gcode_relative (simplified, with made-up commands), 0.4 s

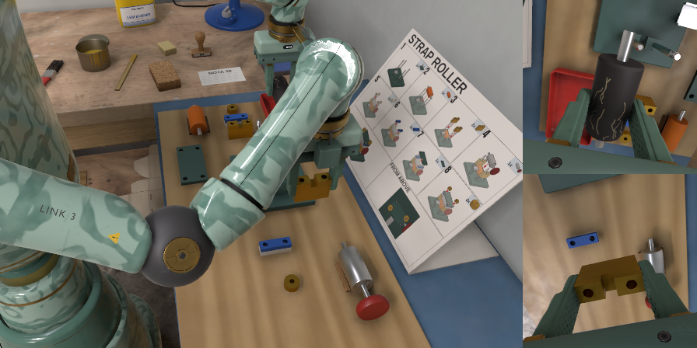R 538 -158 185, 0 0 -100, 100 0 0, 58. L 563 128 178, 0 0 -100, -100 1 0, 39. Base. Camera 330 -609 686, 19 69 -70, 97 -23 3

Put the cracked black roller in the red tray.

T1 G91 G1 X0.0 Y0.0 Z0.0 A0.0 B0.0 C0.0 S45.9
T2 G91 G1 X34.2 Y79.1 Z-19.1 A0.0 B0.0 C0.0 S27.9
